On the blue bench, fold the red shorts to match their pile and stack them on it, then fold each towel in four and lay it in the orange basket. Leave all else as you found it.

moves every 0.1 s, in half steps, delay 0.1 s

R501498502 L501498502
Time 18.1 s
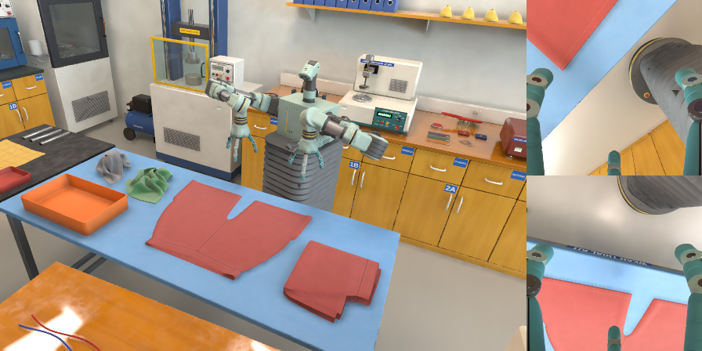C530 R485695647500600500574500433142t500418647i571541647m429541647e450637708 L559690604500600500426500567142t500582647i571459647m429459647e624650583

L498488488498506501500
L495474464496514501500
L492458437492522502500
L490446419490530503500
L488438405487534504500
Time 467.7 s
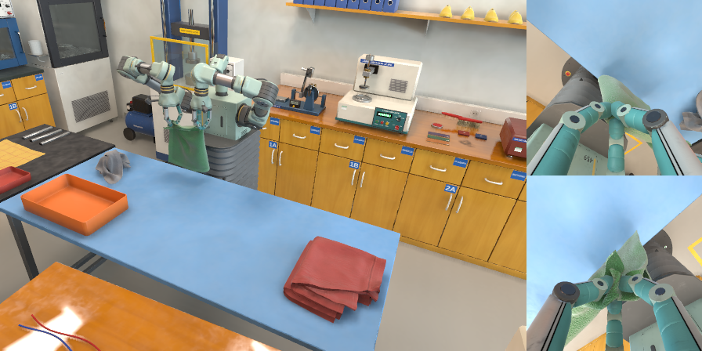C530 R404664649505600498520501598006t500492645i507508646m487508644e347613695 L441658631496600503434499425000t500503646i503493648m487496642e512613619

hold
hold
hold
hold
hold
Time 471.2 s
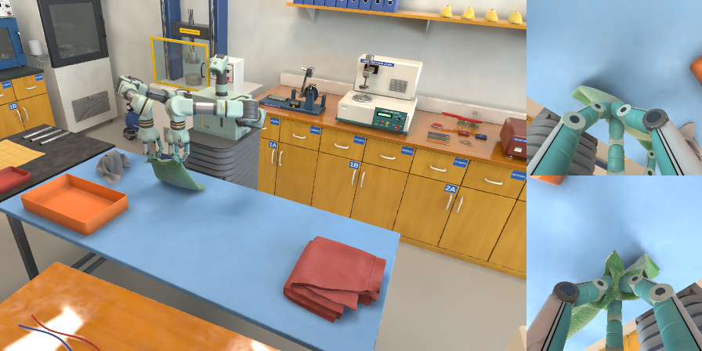C530 R387693615505600498520501598006t500492645i507508646m487508644e348632677 L422682593496600502434499424000t500503646i503493648m487496642e493628609

R483528468 L484528470
R484528471 L486528471
R487528473 L487528473
R488526477 L487528475
R489526478 L489524478
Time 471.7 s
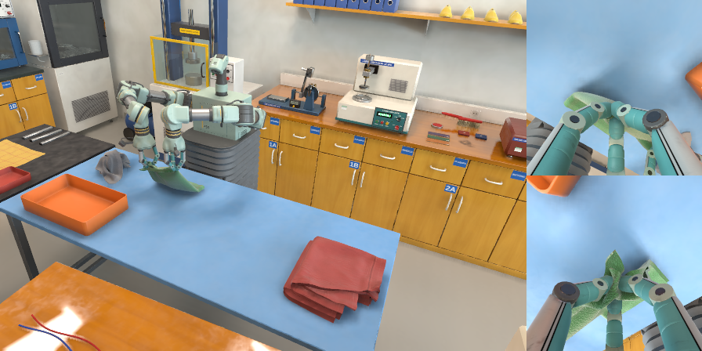C530 R384699608505600498520501598006t500492645i507508646m487508644e350636673 L419688586496600502434499424000t500503646i503493648m487496642e488633608

L493516485
R496508493
hold
L501498504
hold
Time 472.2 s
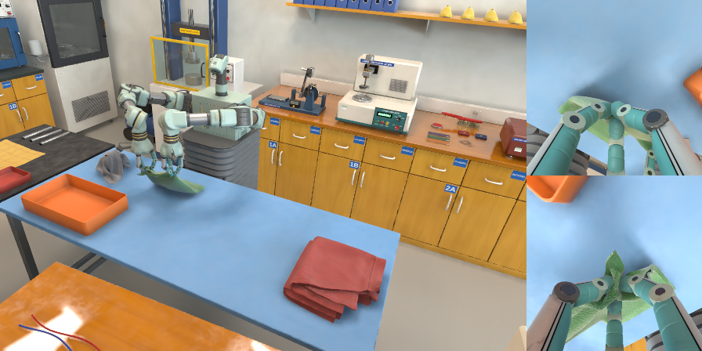C530 R382702605505600498520502598006t500492645i507508646m487508644e351639672 L417692583495600502434499425000t500503646i503493648m487496642e486635608

hold
hold
R504504505 L505504509
R505512509 L509512514
R508518512 L513520521
R508522512 L516524524
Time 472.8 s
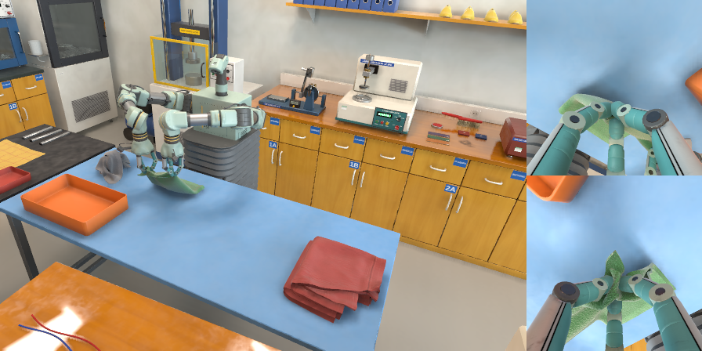C530 R382704605505600498520502598006t500492645i507508646m487508644e351639671 L418693584495600502434499425000t500503646i503493648m487496642e487635607

R509522514 L518528528
R509522516 L518528530
R512522517 L519530532501502502500
R513522519 L519528534
R515524520 L522528535
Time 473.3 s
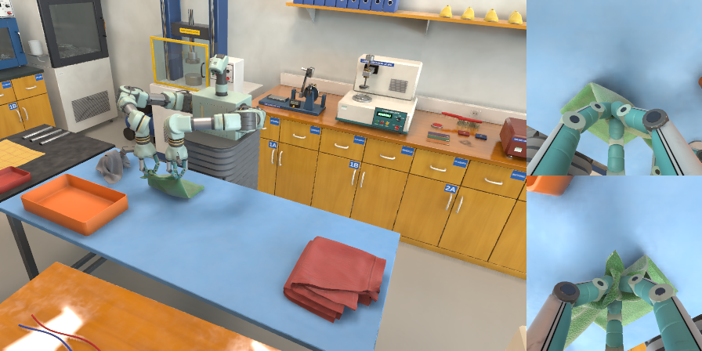C530 R384708608505600497520502598006t500492645i507508646m487508644e349642672 L421699589495600502434498425000t500503646i503493648m487496642e492638606

R516522522 L523528537
R519522525 L524528541
R517520526 L524528541
R518520528 L526526542
R518518528 L526526540
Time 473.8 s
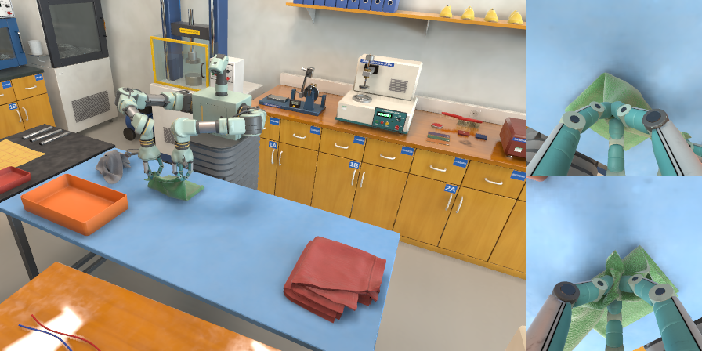C530 R387713612504600497520502598006t500492645i507508646m487508644e347644673 L425705596495600502434498425000t500503646i503493648m487496642e498641604

R520518529501500497500 L526526540
R519516527 L524528541
R518516528 L523528539
R518514528500500500500 L521528539
R516512529 L523526537
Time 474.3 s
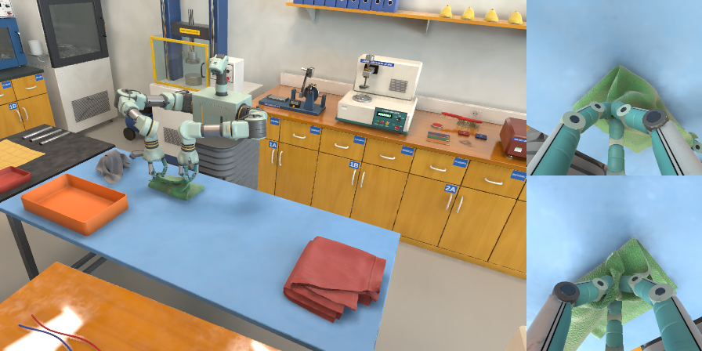C530 R391717617505600498520501598006t500493645i507508646m487508644e346646674 L430711603495600502434498425000t500503646i503493648m487496642e503644603

R518512528 L523524537
R515510527 L521522533
R514510525 L519520532
R514508523 L516520530
R513508521 L516518529
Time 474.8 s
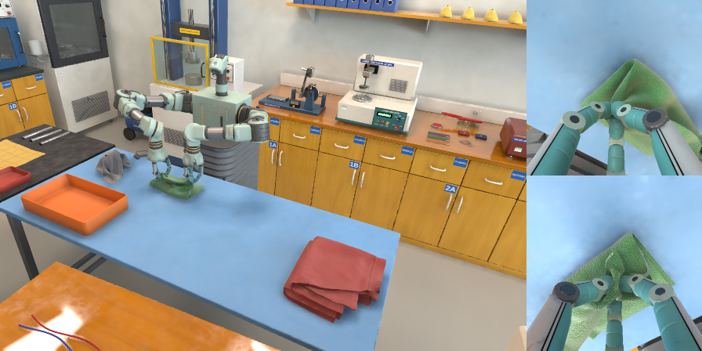C530 R394720622505600498519501598006t500493645i507508646m487508644e344647674 L434716609494600502434498425000t500503646i503493648m487496642e506647602

R509504516
hold
hold
L501498504
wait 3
R497490499 L497488497
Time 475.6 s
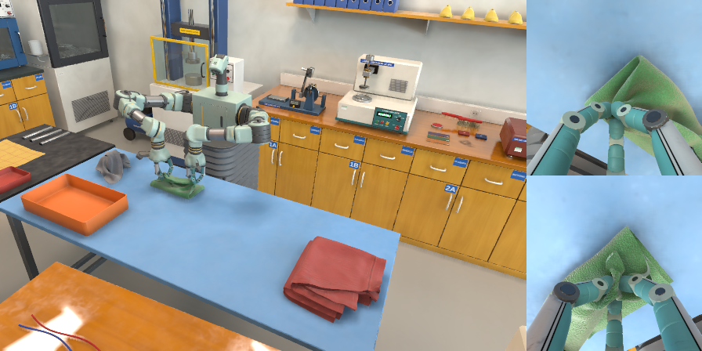C530 R395721624505600498519501598006t500493645i507508646m487508644e344648675 L435718612495600502434498425000t500503646i503493648m487496642e508649602

R496482493 L495480491
R492476488 L491472484
R491472484 L490468482
R490472482 L489468478499498498500
R489472480 L486466477
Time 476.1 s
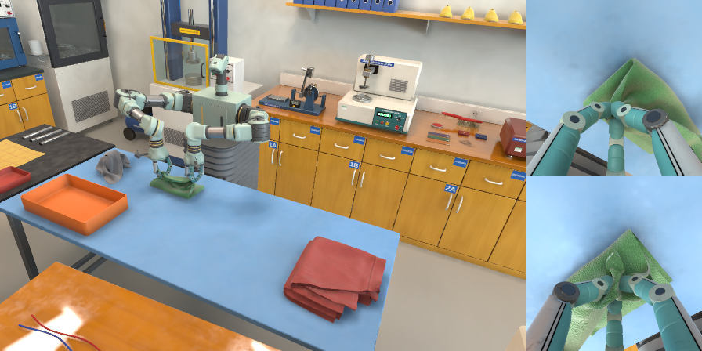C530 R394718622505600498519501598006t500493645i507508646m487508644e344646675 L434714610495600502434498425000t500503646i503493648m487496642e507647602

R489474480 L486466477
R487474479 L486466475
R486476477 L487466473
R484476476 L484468471
R485480473 L484470470
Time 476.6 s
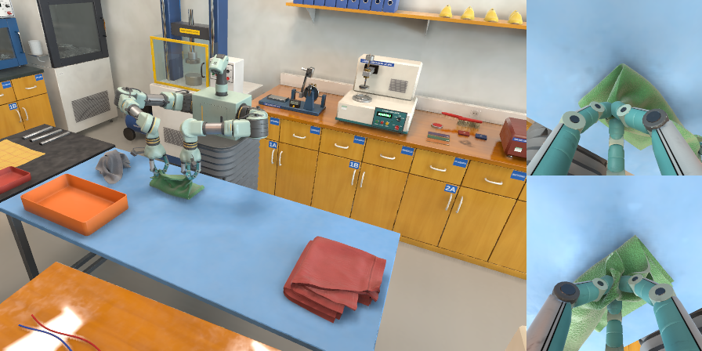C530 R391713617505600498519501598006t500493645i507508646m487508644e346644674 L431708605495600502434499425000t500503646i503493648m487496642e504643603

R484482471 L483472468
R483484468 L482472464
R481484466 L482472464
R479484463 L479472463
R479486463 L479474461
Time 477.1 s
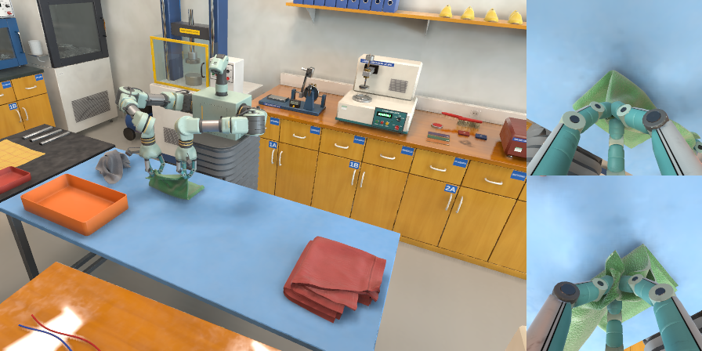C530 R388710611505600498519501598006t500493645i507508646m487508644e348643672 L428703598495600502434499425000t500503646i503493648m487496642e501641604

R480492464 L477476457
R481498466 L477478455
R481512466 L477480455
R484522470499500503500 L477486455
R489530480497500503500 L476496453
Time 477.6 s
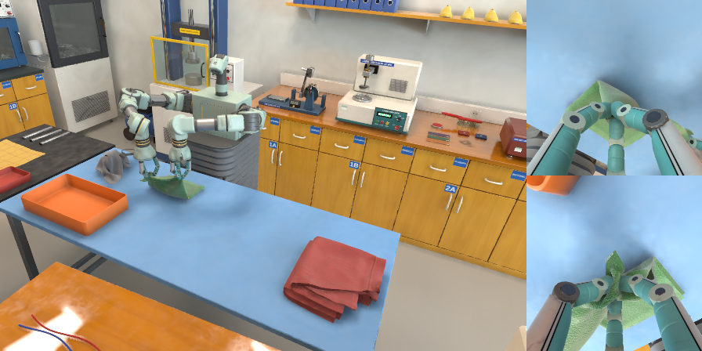C530 R384710603505600498519501598006t500493645i507508646m487508644e352643669 L423699589495600502434499425000t500503646i503493648m487496642e495639605

R496534495493500504500 L476506453
R506532513489500504500 L480518458
R513530525487500506500 L486526471496500501500
R517524532485500507500 L498532494492500502500
R518518536485502507500 L510532518489500504500
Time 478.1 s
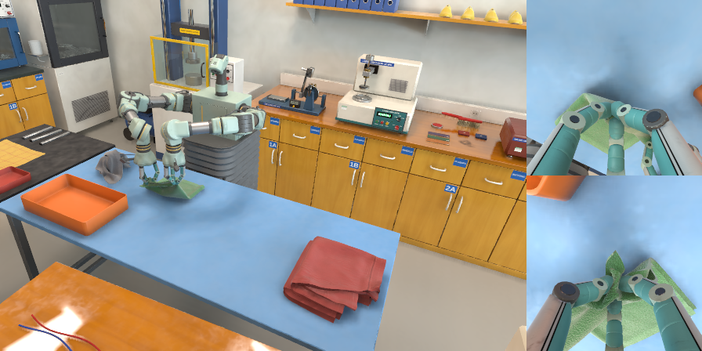C530 R384716603502600493519507598006t500492645i507507646m487508644e351647669 L419702581495600502434498425000t500503646i503493648m487496642e488641605

R520514536485502507500 L520530536485500507500
R520510536485500507500 L525528544484500507500
R519510534485500507500 L526524548484500509500
R518508534485500507500 L527522550484500509500
R517508532485500507500 L525518551486500509500
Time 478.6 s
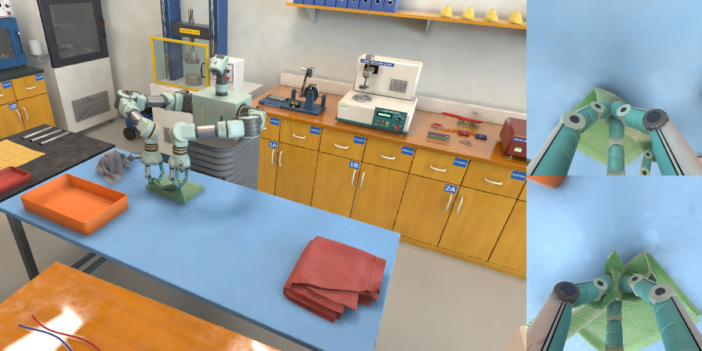C530 R388720609497599483519517597006t500492645i507507646m487508644e346647673 L423708587491599492435488425000t500503646i503493648m487496642e496643603

R517506532485500507500 L525518551485500507500
R515504533485500507500 L525516551485500507500
R514504531487500506500 L526516548485500507500
R514504531487500506500 L526516546485500507500
R516504529487500506500 L523518545485500507500
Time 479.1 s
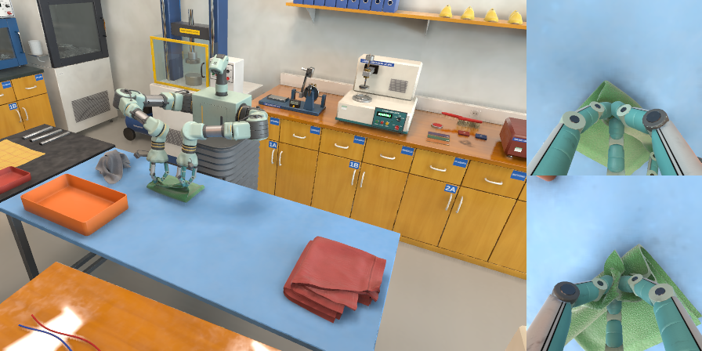C530 R390721615493596474518527595006t500492646i507507646m487507644e344646675 L427712595486597482436477427000t500503646i503493648m487496642e505645603

R516504529485500507500 L523518545484500507500
R513502527487500506500 L523518543484500509500
R513502527487500506500 L523516543486500509500
R513502527487500504500e504496499 L522516541485500507500
R514502529487500504500 L519516540485500507500
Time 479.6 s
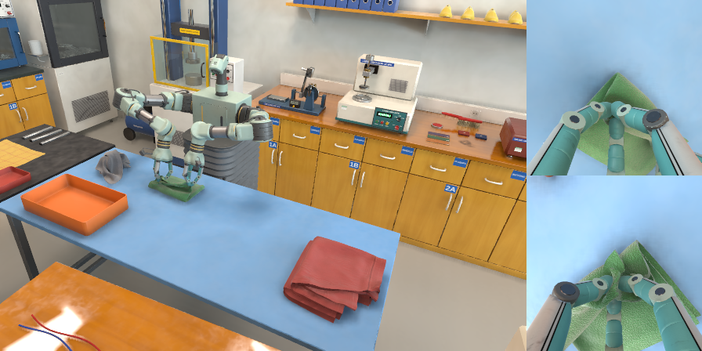C530 R393722619489593466517536592006t500492646i507507646m487507644e343646676 L432715603481594472437466430000t500503646i503493648m487496642e509646603

R514502529487500504500 L519518540485500507500
R513502527489500506500 L519518538487500506500
R513502527489500506500 L518518536487500506500
R513502525489500506500 L518516534489500504500
R513500525489500506500 L517516532489502504500
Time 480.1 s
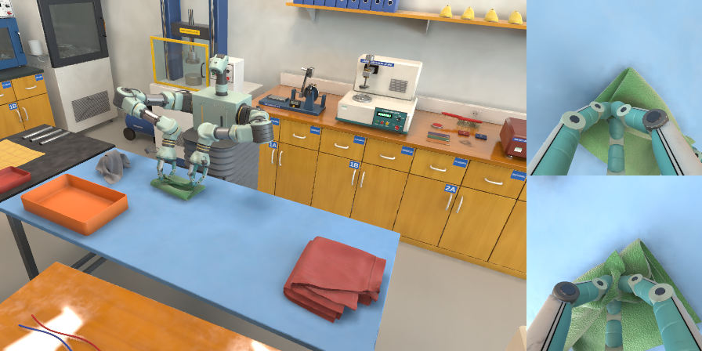C530 R395723624486590458515544589006t500492646i507507646m487507644e344645676 L435719610477590464439457433000t500503646i503493648m487496642e510648602

R513500525491500505500 L517514532489500504500
R512500523491500505500 L516514530489500506500
R508500518
L507504515
hold
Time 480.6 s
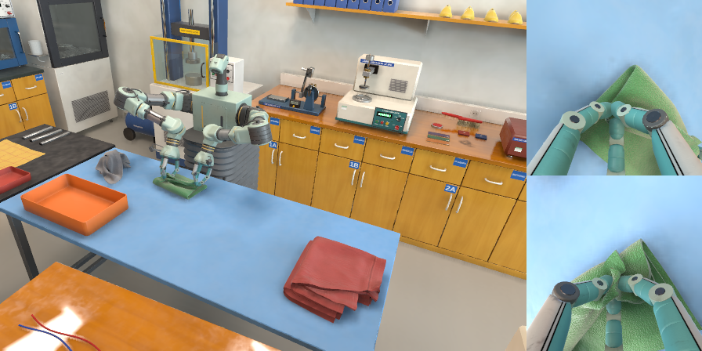C530 R397723628483587453513549586006t500492646i507507646m487507644e346644674 L438722615474587458440451436000t500503646i503493648m487496642e508650602

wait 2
L501498502
R501496504
R504490507501504497500 L503494503501502497500
R508480510501508496500 L506490504503506495500
R511474515502510493500 L506486506504508494500
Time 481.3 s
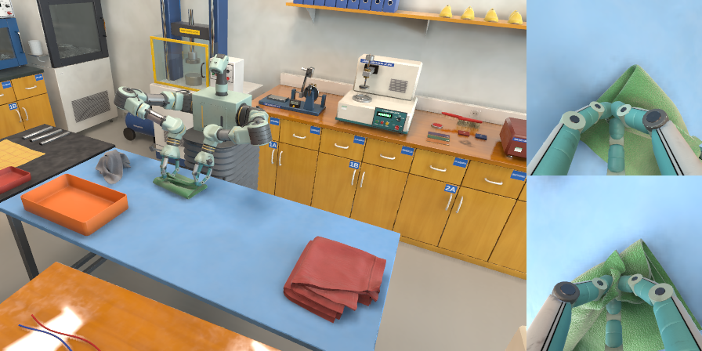C530 R398723628483587453514549586006t500492646i507507646m487507644e346644674 L438722615474587458440452437000t500503646i503493648m487496642e508650602

R514474518501512491500 L509486510506508494500
R516480522505514490500 L512488511510508491500
R516488524504514488500 L513492513510508491500
R516494524506514487500 L511496513511508490500
R517498526506514487500 L511500515511508490500
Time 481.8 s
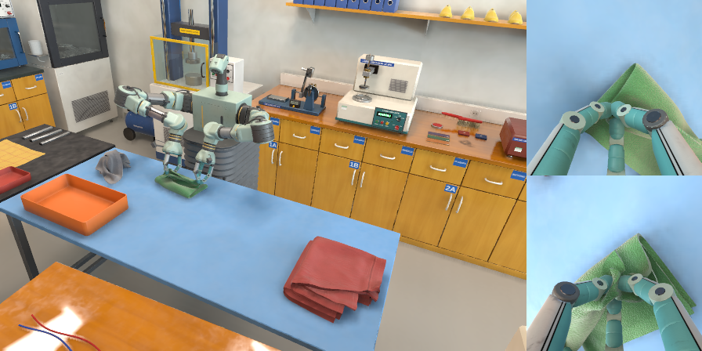C530 R400719632484589457524546586006t500492646i507507646m487507644e346642674 L440720617477590464434458438000t500503646i503493648m487496642e510648602

R517502526507514489500 L514504517511508490500
R515504527507514489500 L514506517512508492500
R515506527508512491500 L514508517510506492500
R514508525508512491500 L511510515510506492500
R510506518
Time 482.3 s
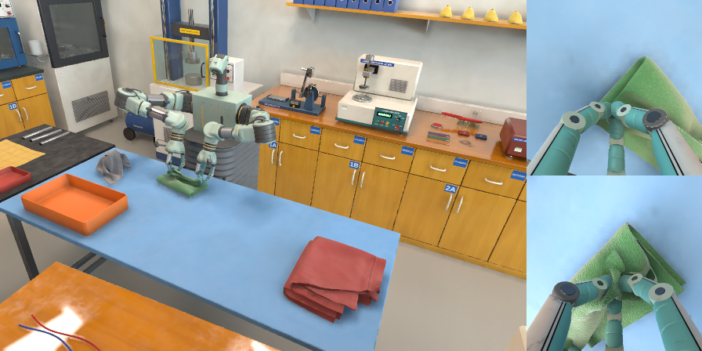C530 R404720637487592462535540585006t500492646i508507646m488507644e346645674 L443722620480594472429467438000t500503646i503493648m487496642e512648603

hold
hold
L501498504
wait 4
L501498502
hold
hold
hold
R496486495 L496484495498498501500
R491474486500498500500 L492470488
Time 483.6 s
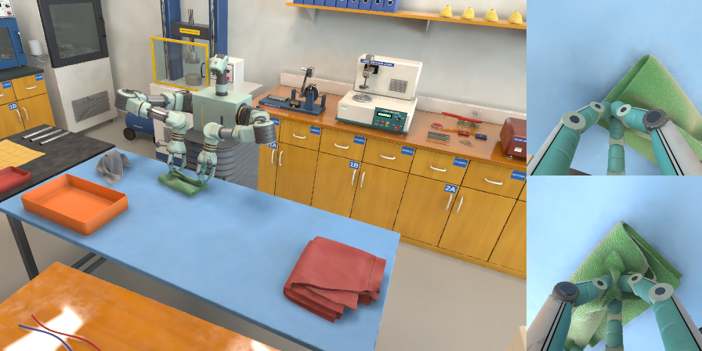C530 R405721638488593464538537585006t500492646i508507646m488508644e346646673 L443723621482595475427470438000t500503646i503493648m487496642e513649602

R487460479500496500500e492472520 L487456481497498503500e505468509
R484454476498494501500 L487448479497498503500e508466510
R483452474498494501500 L484444478495498504500
R482450472499494503500 L484442478
R482448470 L484440476495498504500
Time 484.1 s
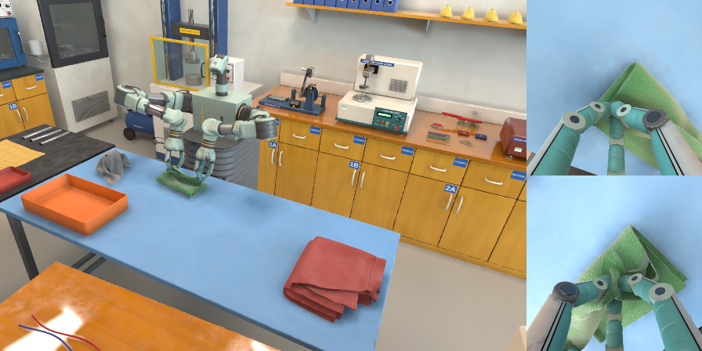C530 R402715634488593464535538586006t500492646i508507646m488507644e345641676 L441716617481594473429467438000t500503646i503493648m487496642e514644604

R479446469501494502500 L481438475497496503500
R479444469501494502500 L481436473495496504500
R479440469499494503500 L481434473495496504500
R480438471497494503500 L481432473
R480436471497494503500 L481430473497496503500
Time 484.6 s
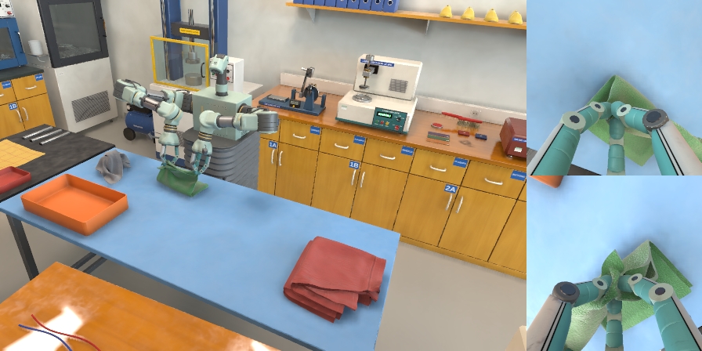C530 R399705628488593464531538587006t500492646i508507646m488507644e344636680 L438704612479593470431464437000t500503646i503493648m487496642e515638606

R478434471497494503500 L478428471497496503500
R476432472497496505500 L478426471497496503500
R476430472496496506500 L476424470495496504500
R476430472496494506500 L477422470
R476430470496494506500 L477420470495496504500
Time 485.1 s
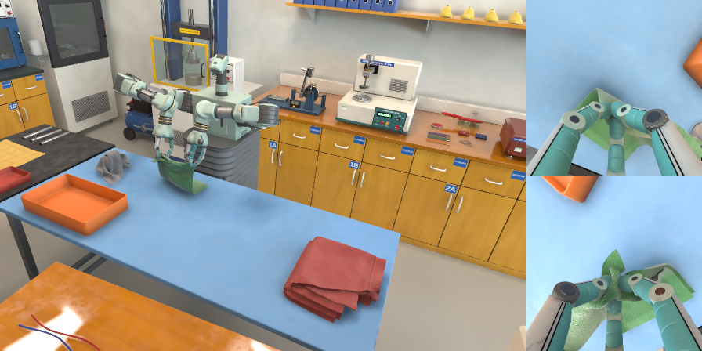C530 R394693622487591462527540587006t500492646i507507646m488507644e344629683 L434691606478592467433462437000t500503646i503493648m487496642e514631608

R475428468497494505500 L476420470497496503500
R473428469497494505500 L475420468496496506500
R472428467496494506500 L472422467497496503500
R472432465493494504500 L474422464495496504500
R471432461490494508500 L471424463495496504500
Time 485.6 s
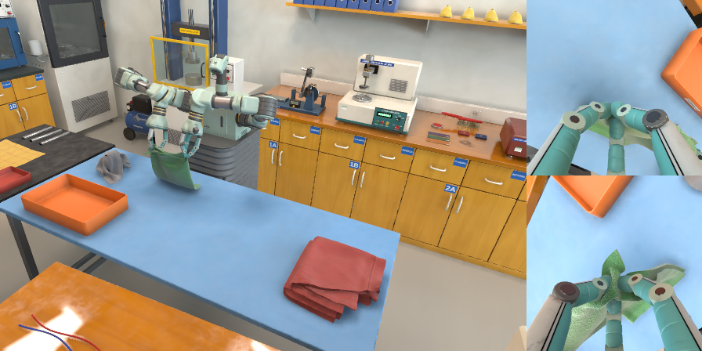C530 R389680615486590459522543588006t500492646i507507646m487507644e346623686 L429676599477591465436458436000t500503646i503493648m487496642e512624611

R468432460490496508500 L471424461494496506500
R467428458488496508500 L470424459490498508500
R467428456486498509500 L467422458488498508500
R466430454486498509500 L467422456485498507500
R464432453486498509500 L465422452485498507500
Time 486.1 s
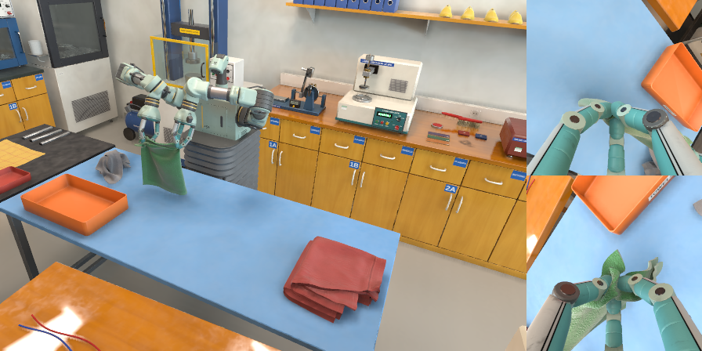C530 R383667607483587453517549585006t500492646i507507646m487507644e348619688 L423662591474588460438453436000t500503646i503493648m487496642e508619614

R463436451486496509500 L463424451484498507500
R462444449486496509500t500530477 L462430447484500509500
R462450449484496509500 L462436447484500509500
R462460447484498509500 L463444445486498509500
R463468445480498511500 L462454443484498507500
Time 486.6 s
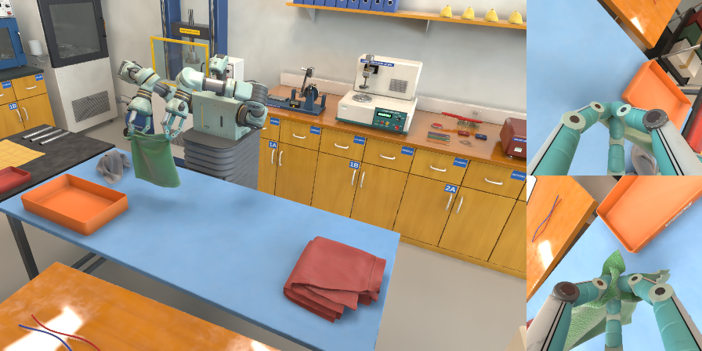C530 R376655597479581445512558581006t500492646i507507646m487506643e350616688 L415648581470583452442445441000t500503646i503493648m487496642e501614617

R462476441478498511500 L462464441482500508500
R461478439477498512500m532482473 L461472439478500511500
R461482437475500513500 L460478435475502513500
R460482435475500513500 L459480433473500515500
R460484435474500511500 L459482431473500515500
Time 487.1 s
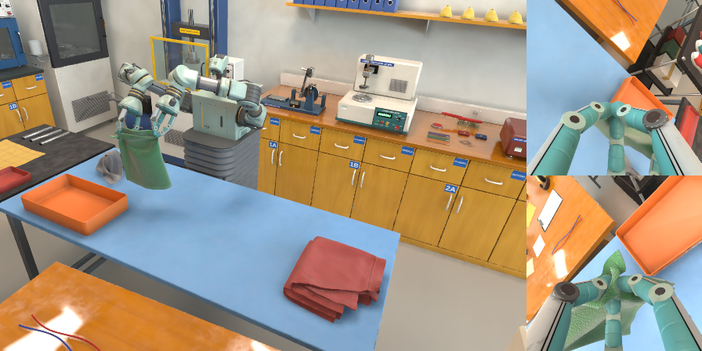C530 R368650585475571435507569572006t500492646i507507646m487506643e351618685 L408641569466574443445434448000t500503646i503493648m487496641e495615617

R460486435474500511500 L459484431473500515500
R460488435474500511500 L457486432473502513500
R462492437475500513500 L459488431473502513500
R463494438477498512500m532483473 L461492431475502513500
R466496440477498512500 L463494432475500514500
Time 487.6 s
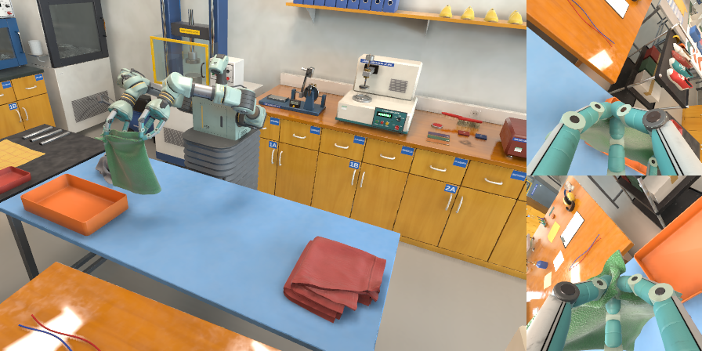C530 R360648571470558424501580560005t500492646i507507646m488506643e351624680 L399638554459560431452422461000t500503646i503493648m487497641e489620614

R466496440476500510500i465477464 L464496436477500514500
R468500441478500509500 L467498437477500512500
R471500442478500509500 L468500441477500512500
R472500446480500511500 L470502440478500509500
R472500448480500511500 L471502442478500511500
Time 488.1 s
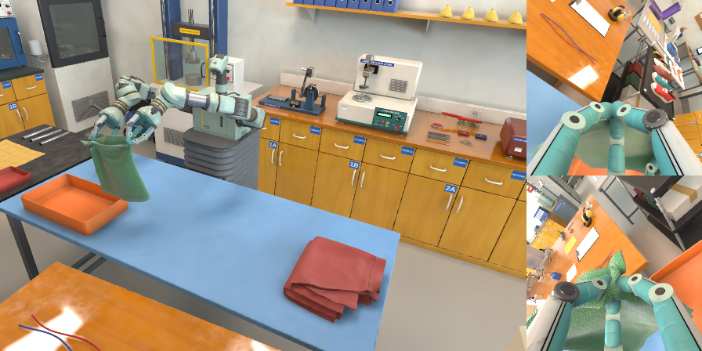C530 R353647559467544417495588548005t500492646i507507646m488505643e352631675 L391637541455545423458413473000t500503646i503493648m487497641e482627612

R473500450480500511500 L471500444480500509500
R474502452482500508500 L472502448480500511500
R474504454482500508500 L475502449482500508500
R477504455484500507500 L476504453482500508500
R480504458484500507500 L477504457484500507500
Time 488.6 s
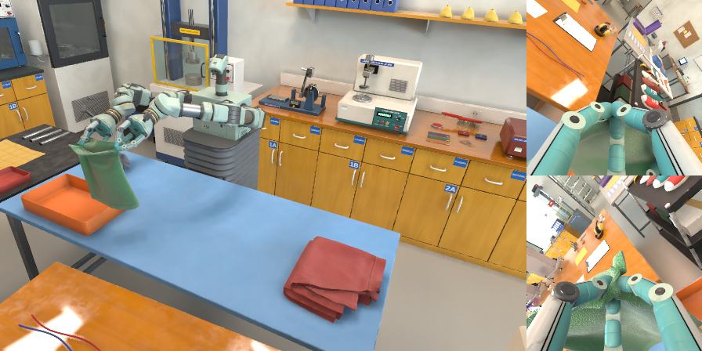C530 R348648548464531412490592537005t500492646i507507646m488505643e355638669 L386638529452532418464408485000t500503646i503493647m487497641e475635611

R486502471 L486502471487500506500
L493502485
hold
hold
hold
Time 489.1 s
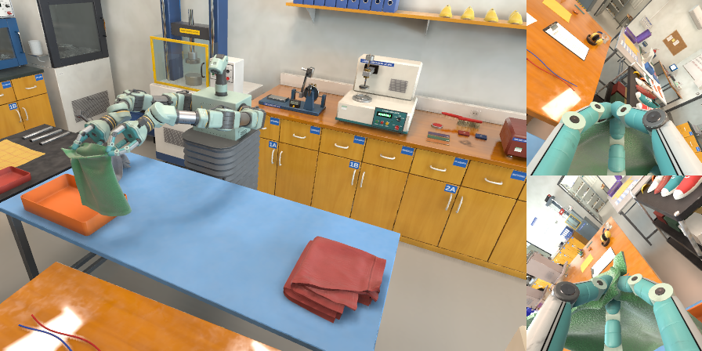C530 R344648542463524410487594531005t500492646i507507646m488505643e358643665 L382639523451524416467406492000t500503646i503493647m487497641e469639611

hold
R501498504
hold
hold
R504496505 L504496507
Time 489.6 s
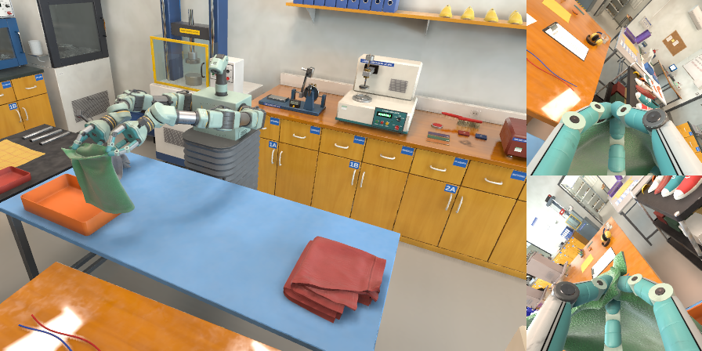C530 R345648542463524410487594531005t500491646i507507646m488505643e358643665 L382639523451524416467406492000t500503646i503493647m487497641e469640611

hold
R504496505
hold
L504498505
hold
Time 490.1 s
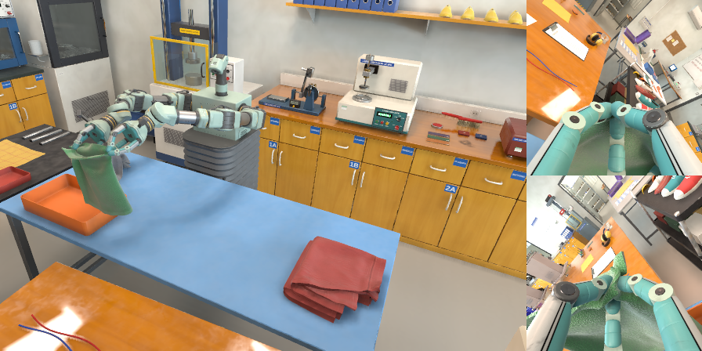C530 R345648542463524410487594530005t500492646i507507646m488505643e358643665 L382638523451524416467406492000t500503646i503493647m487497641e469639611

hold
hold
hold
hold
hold
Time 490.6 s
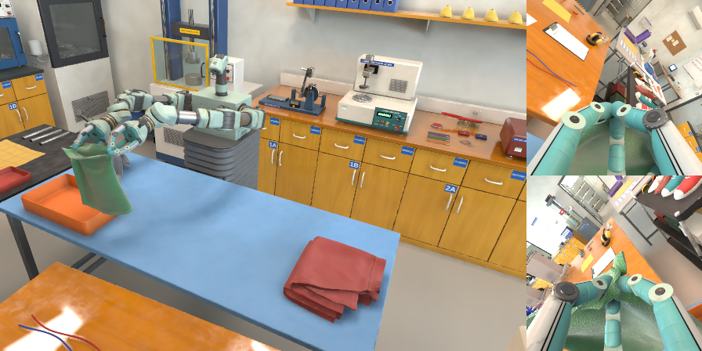C530 R345648542463524410487594531005t500492646i507507646m488505643e358643665 L382638523451524416467406492000t500503646i503493647m487497641e469639611

hold
hold
hold
hold
hold
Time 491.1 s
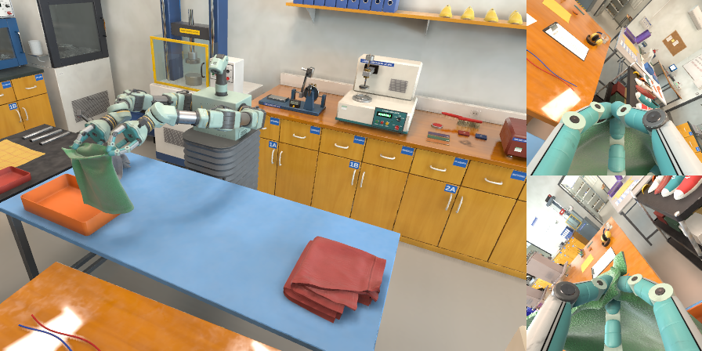C530 R345648542463524410487594531005t500492646i507507646m488505643e358643665 L383638523451524416467406492000t500503646i503493647m487497641e469639611

hold
hold
hold
hold
hold
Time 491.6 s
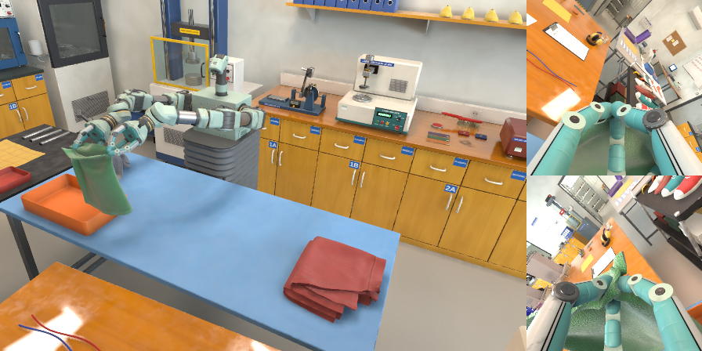C530 R345648542463524410487594531005t500492646i507507646m488505643e358643665 L383638523451524416467406492000t500503646i503493647m487497641e469639611

hold
hold
hold
hold
hold
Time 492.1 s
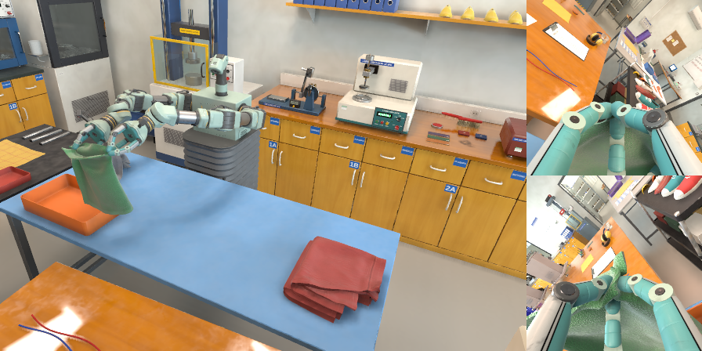C530 R345648542463524410487594531005t500492646i507507646m488505643e358643665 L383638523451524416467406492000t500503646i503493647m487497641e469639611

hold
hold
hold
hold
hold
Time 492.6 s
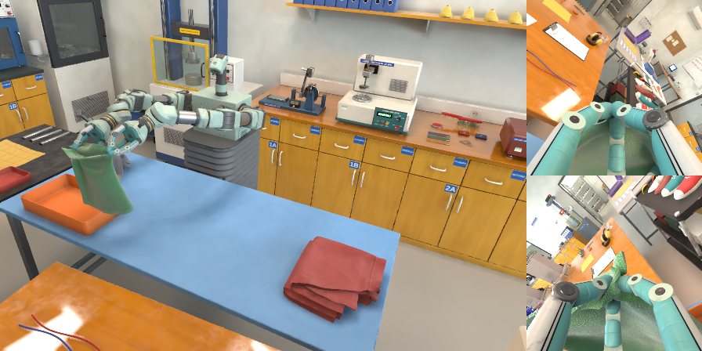C530 R345648542463524410487594530005t500492646i507507646m488505643e358643665 L382638523451524416467406492000t500503646i503493647m487497641e469639611

B500497500
B500489500
B500475500
B500461499
B500448499
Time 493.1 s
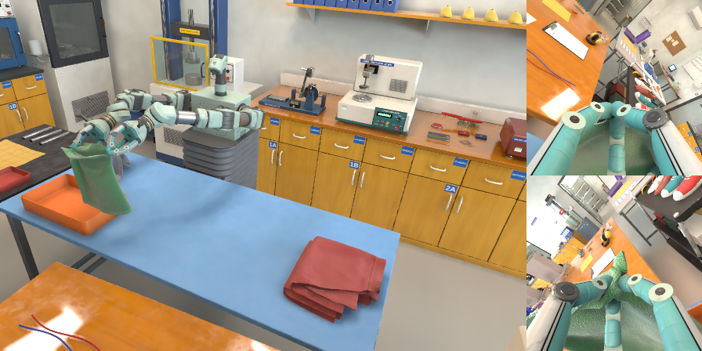C530 R343648543463524410486594531005t500492646i507507646m488505643e354643667 L381639524451524416468406492000t500503646i503493647m487497641e466639613

B500439498
B500434499
B500433499
B500435499
B500441499
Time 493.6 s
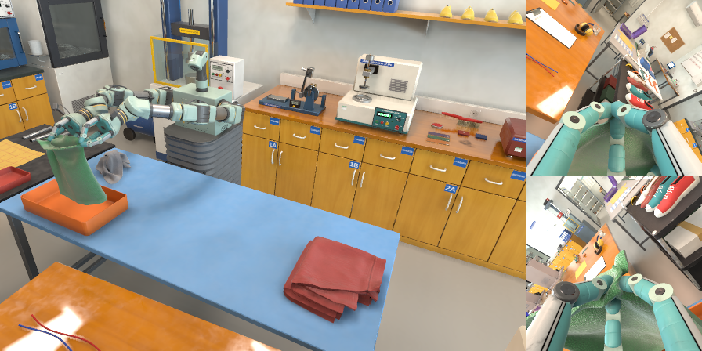C530 R313648557463524410487594530005t500492646i507507646m488505643e328643680 L351638539451524416467406493000t500503646i503493647m487497641e439639626

B500450499
B500462499
B500475499
hold
hold
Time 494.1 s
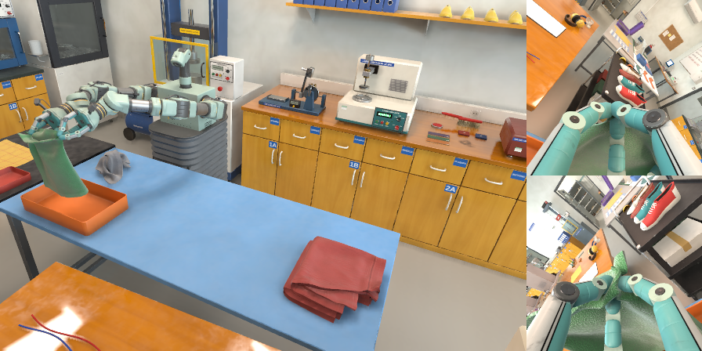C530 R291648568463524410487594530005t500492646i507507646m488505643e307643691 L329638549451524416467406493000t500503646i503493647m487497641e418639636

hold
hold
hold
hold
hold
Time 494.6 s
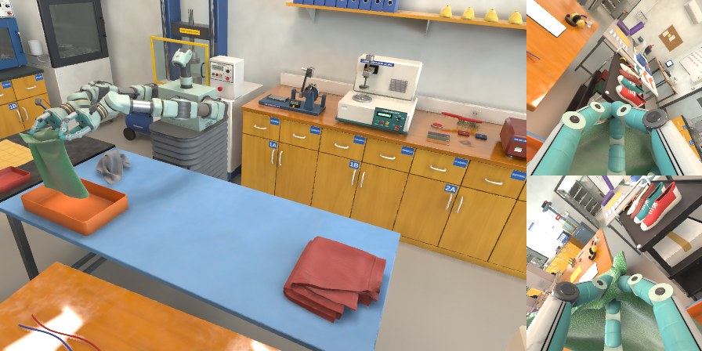C530 R293648568463524410487594531005t500492646i507507646m488505643e307643691 L331639549450524417467406492000t500503646i503493647m487497641e418639636

hold
hold
hold
hold
L502498506
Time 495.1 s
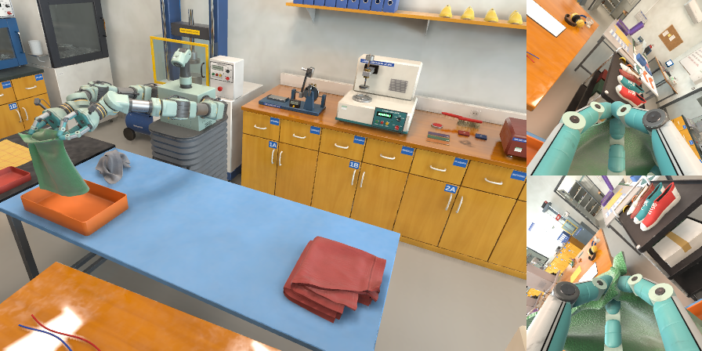C530 R292648568463524410487594531005t500492646i507507646m488505643e306643691 L330638549451524416467406492000t500503646i503493647m487497641e417639636

hold
hold
hold
hold
hold
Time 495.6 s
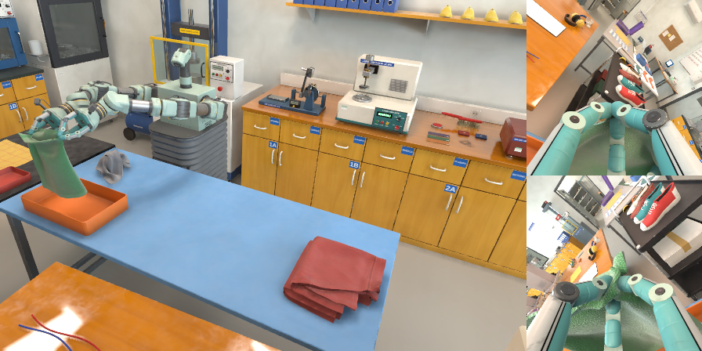C530 R292648568463524410487594531005t500492646i507507646m488505643e307643691 L330639549451524416467406492000t500503646i503493647m487497641e417639636

hold
hold
hold
hold
hold
